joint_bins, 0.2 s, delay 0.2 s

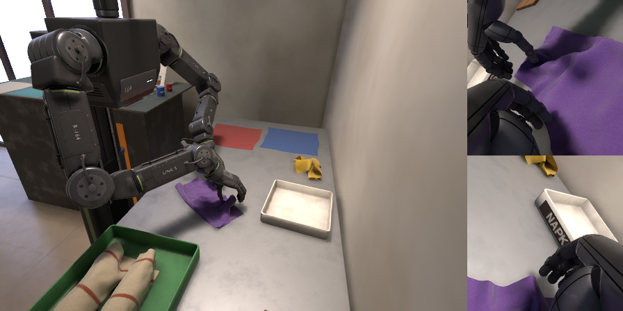R joints 17 26 -54 105 8 -60 34, 434 -33 839, 2 1 -100, 90 44 3, 46, tips 13 10 104, 17 69 105, 4 69 105, -11 69 103, -23 71 92. L joints 33 45 -89 118 5 -49 53, 332 63 826, 1 -1 -100, -74 67 -2, 42, tips 13 -12 104, 17 -66 106, 4 -67 105, -11 -67 102, -23 -69 92. Torso joints 831. Base. Camera 613 -721 1383, -21 85 -48, 97 26 3

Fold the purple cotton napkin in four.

127 127 128 125 127 131 128 145 128 128 128 128 128 128 128 128 128 128 128 128 128 128 128 127 127 128 126 127 130 128 132 128 128 128 128 128 128 128 128 128 128 128 128 128 128 128 128 128 128 128
